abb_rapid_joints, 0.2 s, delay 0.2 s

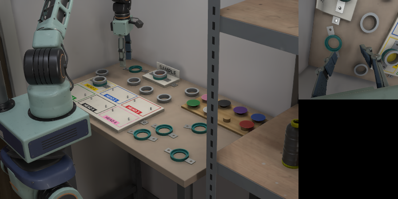R joints -50 59 -33 64 31 65 72, 563 345 73, 0 -1 -100, -82 -58 0, 71. Torso joints 398. Base. Camera -537 -1224 876, 54 70 -47, 77 -63 -5
MoveAbsJ [-49.7,59.0,-33.2,64.2,30.8,65.3,71.5], vmax, fine, tool0;
g_MoveTo 70.9;
Set_torso [398.3];
Set_base [0.0,0.0,0.0];

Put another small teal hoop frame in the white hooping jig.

MoveAbsJ [-43.3,69.6,-32.8,46.3,32.4,70.2,79.7], vmax, fine, tool0;
